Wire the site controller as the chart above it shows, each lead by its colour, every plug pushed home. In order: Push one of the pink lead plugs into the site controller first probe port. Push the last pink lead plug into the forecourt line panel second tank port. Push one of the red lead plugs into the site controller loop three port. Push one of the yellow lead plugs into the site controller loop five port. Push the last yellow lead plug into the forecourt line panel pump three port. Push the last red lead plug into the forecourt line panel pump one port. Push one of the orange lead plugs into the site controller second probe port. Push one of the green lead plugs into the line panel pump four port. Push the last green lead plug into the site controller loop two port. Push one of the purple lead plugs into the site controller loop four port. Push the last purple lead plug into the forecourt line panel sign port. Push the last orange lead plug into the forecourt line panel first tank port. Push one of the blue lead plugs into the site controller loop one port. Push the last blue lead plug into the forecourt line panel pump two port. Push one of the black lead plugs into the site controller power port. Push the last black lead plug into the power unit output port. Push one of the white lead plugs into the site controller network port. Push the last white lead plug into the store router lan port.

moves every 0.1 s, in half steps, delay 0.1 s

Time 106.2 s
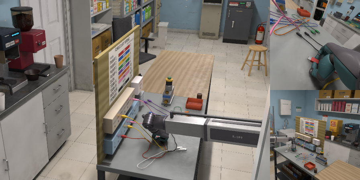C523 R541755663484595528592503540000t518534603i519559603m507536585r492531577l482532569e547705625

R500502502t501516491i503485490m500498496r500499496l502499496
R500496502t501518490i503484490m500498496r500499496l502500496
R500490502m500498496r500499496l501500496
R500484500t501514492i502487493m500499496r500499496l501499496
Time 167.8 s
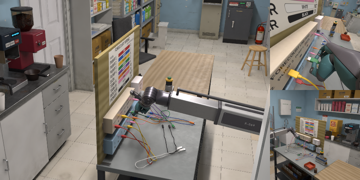C523 R502708653452587507529508595000t518535605i519558604m507532570r492529564l483531556e545667617

R489502506
R498500502i502491495
hold
hold
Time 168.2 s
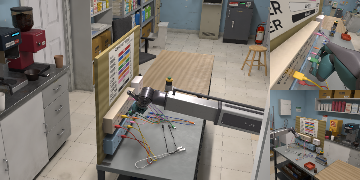C523 R500708654452587507529509595000t518535605i519559604m507532569r493529563l483531556e543667617

R500500502
hold
hold
hold
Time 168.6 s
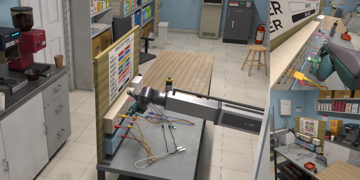C523 R500708654452587507529509595000t518535605i519559604m507532569r493529563l483531556e543667618

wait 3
R494500507
R488500510500502498500
R486500507
R489500504
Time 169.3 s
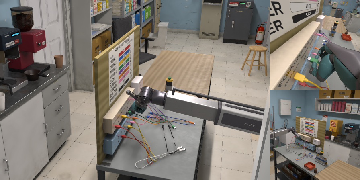C523 R498708655453588507530508595000t518535605i519559604m507532569r493529563l483531556e541667618

R491500504496500501500
R493500503491500502500
R495498503504500499500
R495498503519500496500
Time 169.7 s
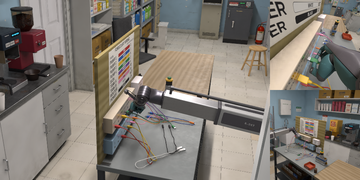C523 R497708655452588505530511595000t518535605i519559604m507532569r493529563l483531556e539667619

R496500501511500498500
R498502502494500501500i502489494m500500501r499500499
R497502504491500502500t502511493i502488492l500500501
R497500504496500501500t502513492i501486491
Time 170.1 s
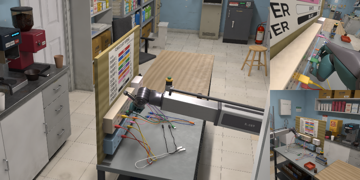C523 R497708656453588509530507595000t518535604i521559604m507532569r492529563l483531556e539667619

R496500501t503515491i501484489
Rt503517490i502483488
Rt504519488i503482487
hold
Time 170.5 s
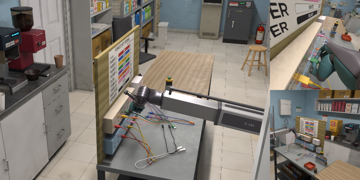C523 R496708656453588508530508595000t518535605i519558603m507532570r492529563l483531556e539667619

Rt503520487
R493502503i504482486
R489502502500502502500
R487502503501504504500
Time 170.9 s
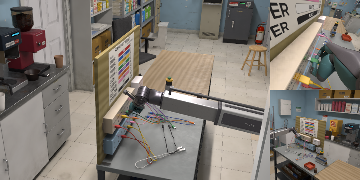C523 R496708656452587508531508595000t517535604i519558603m507532570r492529563l483531556e538667619

R485502503501506506500
R485502503501506506500
R483502505503506505500
R481502504503506505500
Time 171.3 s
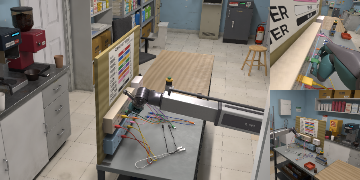C523 R494708656449585512535508593000t516536604i519558603m507532570r492529563l483531556e537668618

R479502504501506506500
R481502504
hold
hold
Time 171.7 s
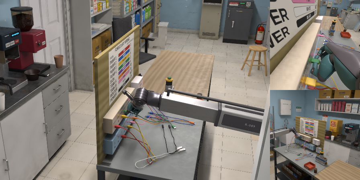C523 R493708656447583514537509592000t515536604i519559604m507532570r492529563l483531556e536669618

R494502501500494498500t504515491i503485490
R500502500500490498500t502505497i501494497r500500499
R500502500t499500500i500501500r500501500l501500500
R500502502500498500500t499499500r499500500l500500499
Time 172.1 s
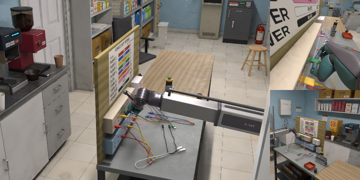C523 R493708656446584511533508594000t516536604i519560604m507532570r492529564l483531556e538669618

R498502502r500500499l499500500
Rt500498500i500500499r500500499l500500501
Rt500496501i500502500l500500501
Rt500492500i499507501m500501505r500500503l501500504
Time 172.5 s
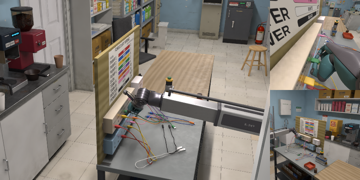C523 R493708656446584511533508594000t515533604i519562604m507532570r492529563l482531556e538669618

Rt501493501i498509502m500502509l501500508
Rt502496500i499506501m500502509r500501509l501499508
Rt502497500i500501501m500503509r500501506l500501506
Ri500499500m499502507l500501504
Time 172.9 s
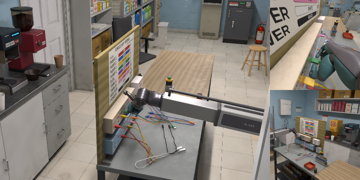C523 R493708656446584511533508594009t516528604i518570605m507535580r492530572l482530564e538669618

Rt502497500m499502506r499501503l500501503
Rt502497500r499501503
Rm500501503r499501503l500501502
Rm500501503r500501503l500501502
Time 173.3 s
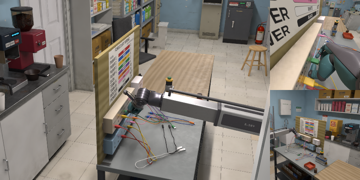C523 R493708656446584511533508594010t518528603i518569605m506536585r491531576l482532567e538669618

Rm500501503l500501502
Rm500501503r500500502l500501503
R502498498t500497501m500501503
R515482495
R535464489500498500500
R558464486500490500500m500500499
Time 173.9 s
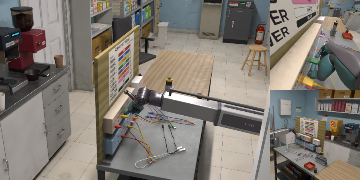C523 R496705655446584511532508594012t518526604i518569605m506537588r491531578l482532570e542665617

R571472484500480498500t499501500
R564484487500472498500t499502500
R551496490500466498500
R540500494500466498500
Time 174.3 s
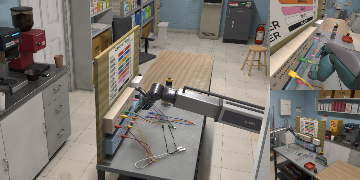C523 R510700651446584502516508598011t517526604i518569605m506537587r491531578l482532570e561662617

R533500497500464498500
R527500498500464498500
R525500497500464500500
R523500497500464500500
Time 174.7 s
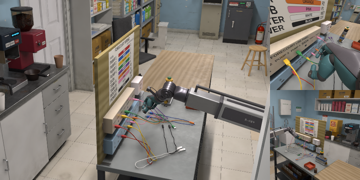C523 R517700650448585488488507599011t517527604i518569605m506537587r491531578l482532570e574663622

R523500499502464498500
R521500498502464498500
R517500497500466500500
R510500500500480500500
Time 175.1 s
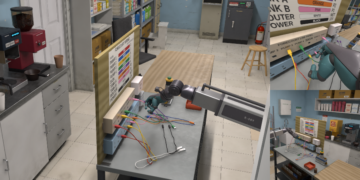C523 R522700648454585476462506592011t517527604i518569605m506537587r491531578l482533570e582663628

hold
hold
hold
hold
B500499500
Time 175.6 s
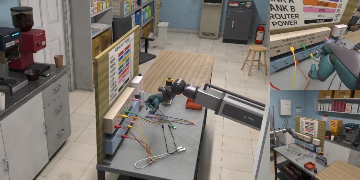C523 R523700648455585473457506590011t517527604i518569605m506537587r491531578l482533570e583663628

B502493500
B505482500
B508469500
B511458500
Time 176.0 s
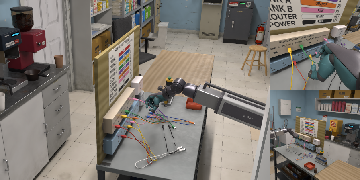C523 R523700655455585473457505590011t517527604i518569605m506537587r491531578l482533570e583663637

B513450500
B514445500
B515442500
B516442500
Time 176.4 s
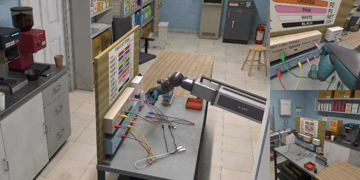C523 R524700681455585473457506590011t517527604i518569605m506537587r491531578l482533570e584663661

B515445500
B513450500
B510460500
B507470500
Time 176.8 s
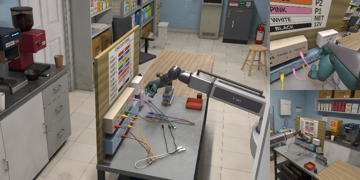C523 R524700704455585473457506590011t517527604i518569605m506537587r491531578l482533570e584663684

B504482500
hold
hold
hold
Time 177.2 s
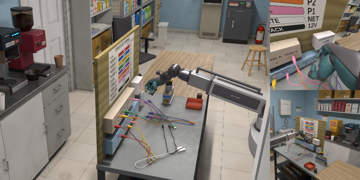C523 R524700708455585473457506590011t517527604i518569605m506537587r491531578l482533570e584663688

hold
hold
hold
hold
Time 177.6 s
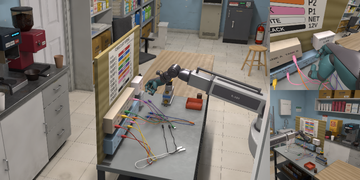C523 R524700708455585473457506590011t517527604i518569605m506537587r491531578l482533570e584663688

R516516501500484500500
R532532503500468498500
R538538504502464498500
R536538504502464500500
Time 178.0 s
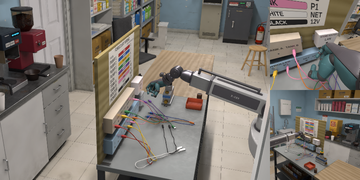C523 R530706708461586466441505580011t517527604i518569605m506537587r491531578l482533570e591667693

R536536504500464500500
R536538504500464498500
R536538502502462498500
R536538502502462498500
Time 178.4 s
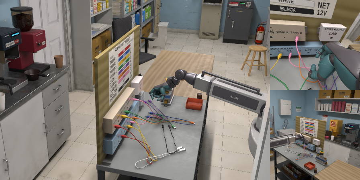C523 R539714708472586458421504561011t517527604i518569605m506537587r491531578l482533570e598674701

R536536502500462498500
R536536502500464500500
R536538504502464500500
R535538501502464498500
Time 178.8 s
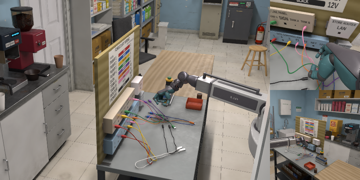C523 R548722708485587453407503536011t517527604i518569605m506537587r491531578l482533570e602681709

R535536501500462498500
R536536502500462500500
R535538501502464500500
R535538501502464498500
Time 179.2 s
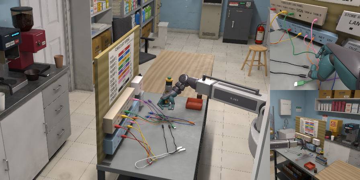C523 R556731708498588452400503509011t517527604i518569605m506537587r491531578l482533570e604688716

R535538499500462498500
R535536499500462500500
R533540497502464500500
R530542494502466500500
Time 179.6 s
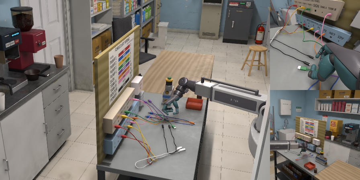C523 R565739707511588454402502480011t517527604i518569605m506537587r491531578l482533570e604695722

R519542490500474500500
R509538486500484498500
R502526488
R499510496500498500500
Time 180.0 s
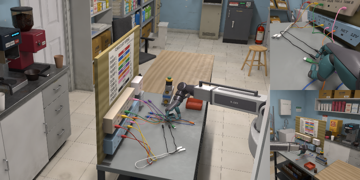C523 R568747704518588456406503467011t517527604i518569605m506537587r491531578l482533570e603701722

R498502500
R500502500
hold
hold
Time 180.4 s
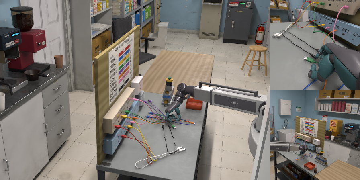C523 R568748704518588456406502467011t517527604i518569605m506537587r491531578l482533570e603701722

hold
R500504480
R500510459500498500500
R502512453
R501512457t500501500i500498500
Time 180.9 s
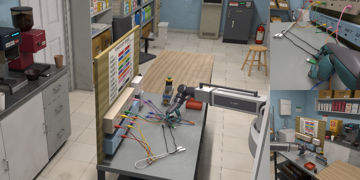C523 R569749698518588457406502466011t517527604i518569605m506537587r491531578l482533570e604703716

R499514473t500501499i500498499m500500499
R500518492t500507498i501492497m500499497r500499497l501499499
R500518502t500502500i500498500m500499500r500500499l501500501
R500516502t501504499i501496499m500499499r500500499l501500500
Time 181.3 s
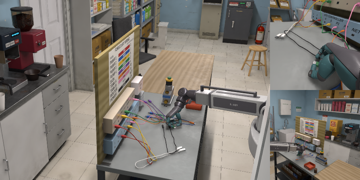C523 R569752694518588456406502466005t517531603i518564604m506536585r491531577l482532569e604705713

Rt500498501i499502501m500501502r500501501l500501502
R500512502m500501501
R496510509
R495510515499500496500
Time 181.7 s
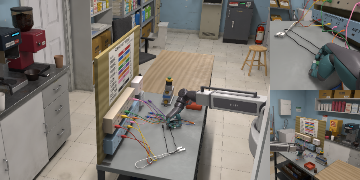C523 R569753694516589457406501466006t517530604i518565605m506536587r491531578l482532570e604706713

R494510521i500501500
R492506521
R494504517
R496504509498500498500
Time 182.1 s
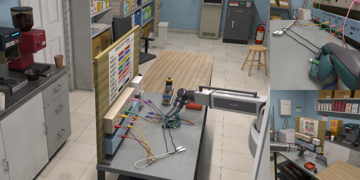C523 R567754698517589457406502466007t517529604i518566605m506536587r491532579l482533571e602706717

R497508504
R500510502t500502500i500499500
R500512502t500505500i500496500
hold
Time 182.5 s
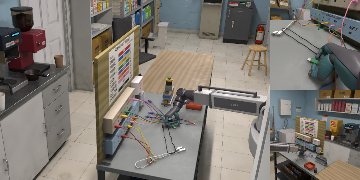C523 R567754698517589457406502466006t517530604i518565605m506536586r491532579l482533571e602707717

R500514502i500496500
Rt500502500i501495499
Rt500501500
Rt501504497i501494496m501500500r500499498l501499499
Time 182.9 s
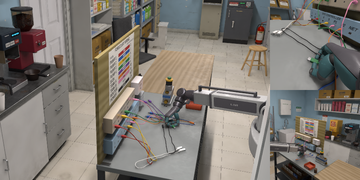C523 R567754699517589457406501466000t517534604i519561605m506536585r491532579l482533571e602707717

Rt501511493i502488492m501498496r500499496l501499496
R500512502t502517489i503484488l502499496
R500506502t502516491m500498496r500499496l502499496
R502498502t503518489i504483489m500499496r500499496l502500496
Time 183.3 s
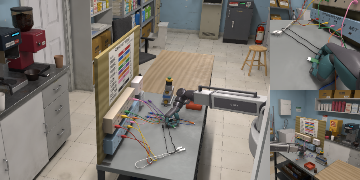C523 R567754698517589457406501465000t517535603i519558603m506535582r491531575l483531567e602707717

R502492502t502518489m500499496r500499496l501499496
R500484502t502516490i503485490m501499496r500499496l501499496
R500476500t501512493i502488493m500499496r500499496l501499496
R500468500t501508495i502492496m500499496r500499496l501500496
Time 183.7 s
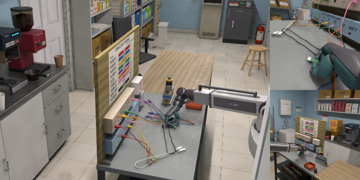C523 R567751699518588457406503466000t518536604i519559603m507533577r492529571l484530561e602704717

R498460502m500499496r500499496
R498460502m500499496r500499496
R498476500i500491495m500500496r500500496l500501499
hold
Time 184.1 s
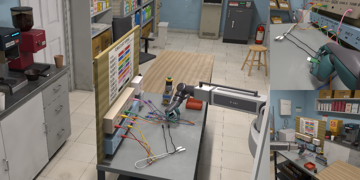C523 R567743699518588457406503466000t517536604i520559604m507532572r492528567l484530558e602697717

hold
Rr500500497
hold
hold
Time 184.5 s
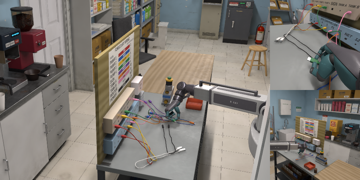C523 R567743699518588457406503466000t517536604i519559604m507533570r492529565l484531557e602697717

hold
hold
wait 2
R503480476
R507458448
